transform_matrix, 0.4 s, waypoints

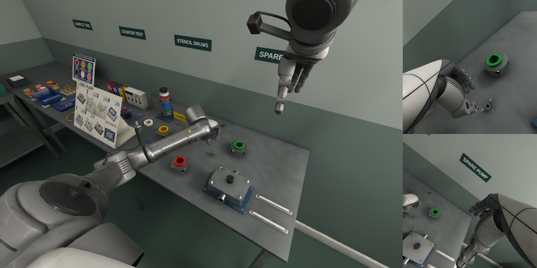R 558 74 508, 0 0 -100, 100 0 0, 104, tips 9 -10 133, 25 112 135, 7 113 135, -11 113 131. L 699 332 116, 0 -1 -100, -100 8 0, 29, tips 15 -28 134, 25 -73 136, 7 -73 136, -11 -44 71. Base. Head 31 41. Camera 129 46 719, 64 39 -66, 52 -85 0
right matrix: 0.000 1.000 -0.002 0.558 1.000 0.000 -0.002 0.074 -0.002 -0.002 -1.000 0.508; gripper: 0.104; thumb: 0.009 -0.010 0.133; index: 0.025 0.112 0.135; middle: 0.007 0.113 0.135; ring: -0.011 0.113 0.131
left matrix: -0.083 -0.997 0.001 0.699 -0.997 0.083 -0.005 0.332 0.005 -0.002 -1.000 0.116; gripper: 0.029; thumb: 0.015 -0.028 0.134; index: 0.025 -0.073 0.136; middle: 0.007 -0.073 0.136; ring: -0.011 -0.044 0.071
base: 0.000 0.000 0.000
head: 0.549 0.719

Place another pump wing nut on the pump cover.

right matrix: 0.000 1.000 -0.003 0.558 1.000 0.000 -0.002 0.074 -0.002 -0.003 -1.000 0.508
left matrix: -0.018 -1.000 0.000 0.698 -1.000 0.018 -0.004 0.332 0.004 0.000 -1.000 0.107; gripper: 0.024; thumb: 0.015 -0.031 0.134; index: 0.025 -0.070 0.135; middle: 0.007 -0.070 0.135; ring: -0.011 -0.044 0.072
